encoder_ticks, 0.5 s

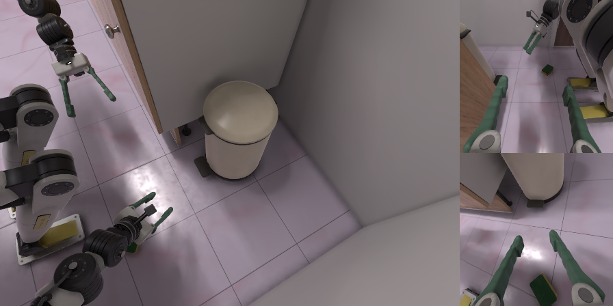R joints 11 32 -19 111 -9 -21 -152, 412 -232 211, 56 39 -73, 38 -91 -19, 60. L joints 69 63 -83 118 -16 8 -169, 355 136 338, 0 -87 -50, -99 8 -14, 124. Torso joints 9. Camera 457 -510 1057, 27 36 -90, 87 -49 7
2172,2409,1832,3311,1945,1805,314,60,2835,2770,1101,3393,1862,2138,131,124,9

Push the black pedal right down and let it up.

2352,2235,1790,3173,1969,1656,354,16,2835,2770,1101,3392,1862,2139,130,124,9
